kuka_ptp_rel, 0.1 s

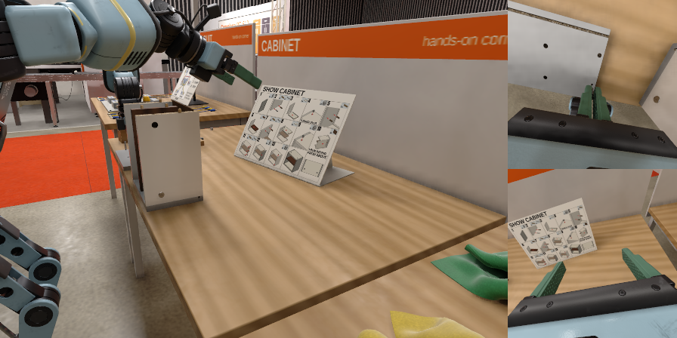R joints 103 77 -73 116 51 -49 47, 595 -386 1082, 86 8 -50, 9 -100 0, 104. L joints 113 22 -112 110 81 -70 90, 411 65 826, 1 1 -100, 1 -100 -1, 5. Torso joints 428. Base. Camera 257 -1071 1139, 45 83 -33, 88 -48 1

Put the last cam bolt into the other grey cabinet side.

L: PTP_REL {A1 -0.42, A2 -0.03, A3 -0.25, A4 -0.09, A5 -0.52, A6 0.24, A7 0.15}
L: GRIP(0.0)
